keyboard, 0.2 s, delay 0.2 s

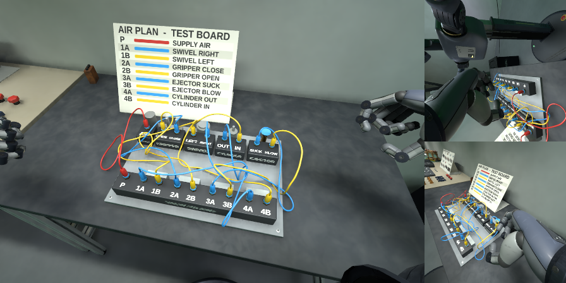R 270 272 228, -52 84 -12, -35 -9 93, 17, tips 17 25 106, 17 70 107, 6 44 75, -10 40 66, -22 39 60. L -357 305 257, 58 70 42, -57 -2 82, 11, tips 17 -28 106, 17 -66 108, 6 -43 74, -10 -40 66, -21 -39 60. Base. Head -12 50. Camera 525, 0 76 65, 100 0 0

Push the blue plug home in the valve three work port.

L> a4 x1
